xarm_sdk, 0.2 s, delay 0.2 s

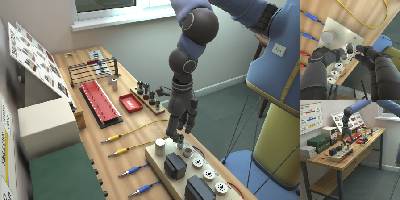R 726 78 119, -5 -1 -100, -86 -50 5, 32, tips 0 -28 177, 15 27 178, -15 27 178. Base. Camera 1053 538 632, -35 -75 -57, -90 43 -1
arm.set_servo_cartesian([726.5, 78.1, 119.3, 177.0, 0.9, -59.9])
arm.set_gripper_position(180)
arm.move_thumb(0.0, -28.0, 176.6)
arm.move_index(15.2, 26.8, 177.5)
arm.move_middle(-15.2, 26.8, 178.3)
base.move(0.0, 0.0, 0.0)

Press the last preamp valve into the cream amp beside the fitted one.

arm.set_servo_cartesian([712.9, 5.0, 132.8, 177.9, 0.6, -64.2])
arm.set_gripper_position(179)
arm.move_thumb(0.0, -28.0, 176.0)
arm.move_index(15.2, 26.8, 178.5)
arm.move_middle(-15.2, 26.6, 178.4)
base.move(0.0, 0.1, 0.0)
